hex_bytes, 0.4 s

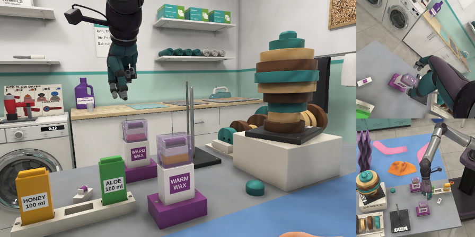R -151 24 594, 6 100 4, -43 -1 90, 65, tips 15 7 125, 24 86 126, 6 87 125, -10 40 66, -21 39 59. Camera 270, -1 16 99, 100 4 0

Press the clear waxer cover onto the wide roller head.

done
